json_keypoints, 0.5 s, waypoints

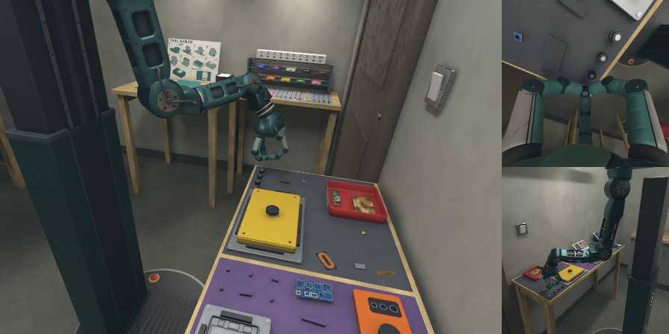R 366 242 898, 0 0 -100, -100 3 0, 11, tips 0 -14 135, 12 7 136, -11 6 136. Base. Camera 456 -562 1305, -15 87 -48, 98 20 6
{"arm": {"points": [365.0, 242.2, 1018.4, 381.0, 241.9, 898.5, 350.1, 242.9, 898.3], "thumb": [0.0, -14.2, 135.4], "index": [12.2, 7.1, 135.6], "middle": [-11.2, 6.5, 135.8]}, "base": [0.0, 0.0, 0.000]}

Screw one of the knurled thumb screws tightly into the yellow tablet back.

{"arm": {"points": [424.4, 61.8, 1021.2, 434.5, 58.5, 901.3, 415.2, 63.6, 901.2], "thumb": [0.0, -8.4, 131.9], "index": [3.4, 1.9, 128.9], "middle": [-2.3, 1.3, 129.1]}}
